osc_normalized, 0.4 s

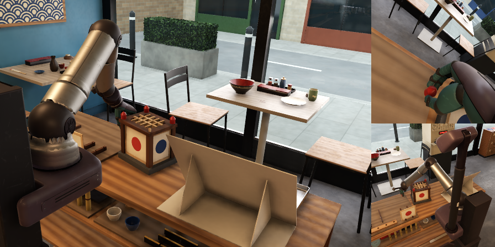R 626 279 930, -1 0 -100, 100 -7 0, 16, tips 15 31 124, 23 62 125, 6 62 125, -10 40 63, -21 39 57. Base. Camera -459 -744 1580, 77 50 -39, 56 -83 5

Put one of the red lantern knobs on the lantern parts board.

[0.003, 0.020, -0.248, 0.000, 0.000, 0.000, 0.76, 0.001, -0.034, 0.009, 0.004, 0.011, 0.002, 0.001, 0.010, -0.003, 0.001, -0.002, -0.002, -0.001, -0.001, -0.007, 0.000, 0.000, 0.000]
